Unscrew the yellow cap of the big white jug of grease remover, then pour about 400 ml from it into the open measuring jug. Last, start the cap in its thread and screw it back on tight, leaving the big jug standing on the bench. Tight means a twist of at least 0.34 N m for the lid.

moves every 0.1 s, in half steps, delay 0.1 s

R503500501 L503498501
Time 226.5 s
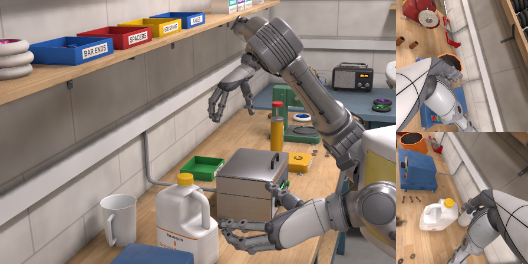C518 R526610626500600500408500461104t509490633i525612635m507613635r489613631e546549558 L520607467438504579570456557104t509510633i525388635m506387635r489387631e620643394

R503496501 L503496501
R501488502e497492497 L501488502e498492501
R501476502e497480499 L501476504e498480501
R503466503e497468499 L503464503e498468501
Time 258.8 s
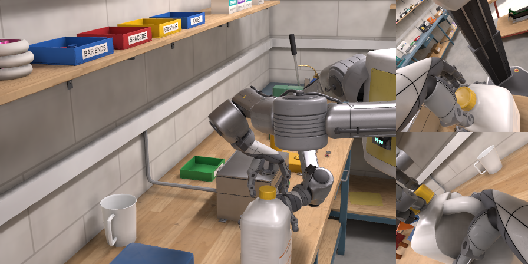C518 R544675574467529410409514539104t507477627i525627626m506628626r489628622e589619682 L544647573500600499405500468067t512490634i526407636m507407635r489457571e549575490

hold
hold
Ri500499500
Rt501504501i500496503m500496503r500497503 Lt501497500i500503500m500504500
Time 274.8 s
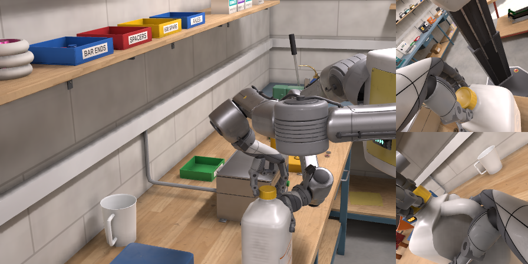C518 R544675574467529411409514539104t508486630i525619632m507616634r489618629e588619682 L544647572500600499405500468043t513482635i526423636m507423636r489457571e549577489

Rt494524502 L502498499500494500500t504462488i498517495m499515494
Rt494524502 L504498499500474500500t503465489m499516494r500500497e499488477
Rt494524502 L504498499501452502500t503464489i498519495m500517494r500500497
Rt494524502 L503498497501430502500t503464489r500500497
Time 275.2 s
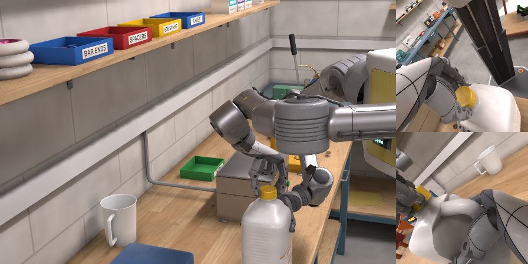C518 R544675574467529410409514539104t508485630i526619632m507615634r489618629e589619682 L544647572500600499410500456039t514478634i526423635m506423635r489457567e548576487

Rt494524502 L503498497502416499500t503464488r500499497e504462432
Rt494524502 L503498497502412499500t503464488i497518495r500499497
Rt494524502 L501498497501416502500t503465489r500499497
Rt494524502 L502498499501430502500t503465489r500499497e512398498
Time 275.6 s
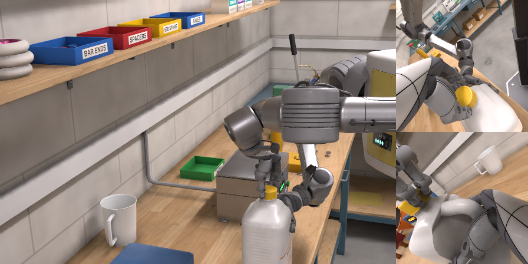C518 R544675574467530411409514539104t508485630i526619632m507615634r489618629e589619682 L544647572500600499451499413038t514477634i527423635m507423635r489456563e549567474

Rt494524502 L504496499502448499500t503465489
Rt494524502 L504496499502472499500t503465489r500499499
Rt494524502 Lt503465489r500498499
Rt494524502 Lt503465489
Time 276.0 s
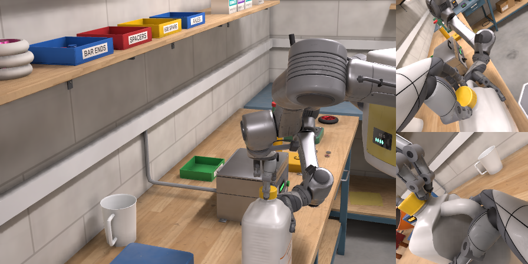C518 R544675574467529410409513538104t508485630i526619632m507615634r489618629e588619682 L544647572501600499480499402038t514478634i526424635m507423635r489454561e552549476

Rt494524502 L505498496t503465489
Rt494524502 Lt502475494i498513497m499512497
Rt494524502i498468507 Lt500493499i499504499m500504499
Rt494524502 Lt500501500i500499500m501500500r500501500
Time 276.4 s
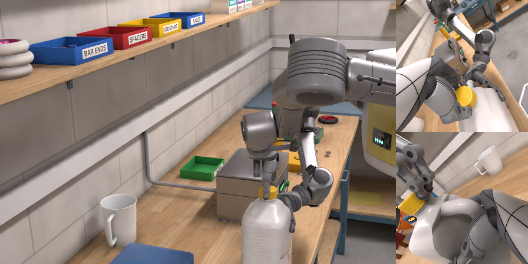C518 R544675574467530411409513539104t508485630i526619632m507615634r489618629e589619682 L544647572501600500480500402039t514478634i526423635m507423635r489453560e552549476

Rt494524502 Lm500499500
Rt494524502 Lt500500499
Rt494524502 Li500499500m500500499
Rt493524502 L504498499t500502500i500497500m501497500
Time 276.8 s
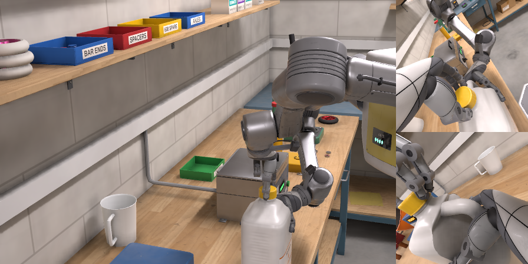C518 R544675574466530411409513539104t508485630i525619632m507616634r489618629e589619682 L544647572501600500480500402044t513481634i526421635m507421635r489454560e552548476

Rt493524502 Lt499506500i500493500m501493500r500501504
Rt493524502 Lt499507500i500493500m500491500r500501506
Rt493524502 Lt499504500m499495500r500501507
Rt493524502m500488501 Lt500500501m499499500r500501506
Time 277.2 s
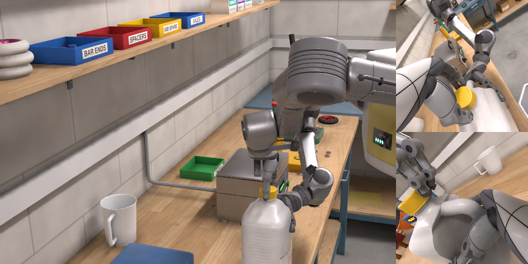C518 R544675574466530411409513539104t508485630i525619632m507615634r489618629e589619682 L544647572500600500480500402057t513487634i526414635m507413635r489455565e552548476

Rt493524502 Lt500498500r500501505
Rt493524502 L502500499500504500500i499500500r500501503
Rt493524502 L502500499500520500500t500499500
Rt493524502 L501498497501538502500
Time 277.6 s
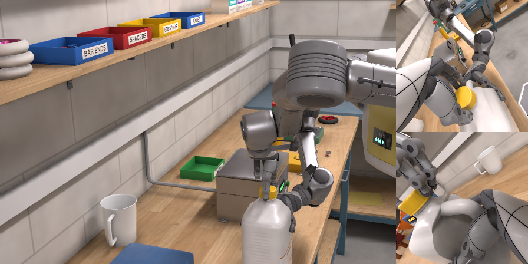C518 R544675574466530411409514539104t508485630i525619632m507615634r489618629e589619682 L544647572500600499477499403056t513485634i526413635m507413635r489456571e552550475

Rt493524502 L503498497500556500500r500500501e488592495
Rt493524502 L504498499500568500500
Rt493524502 L505498503499570498500
Rt493524502 L503498501500566500500e494548548
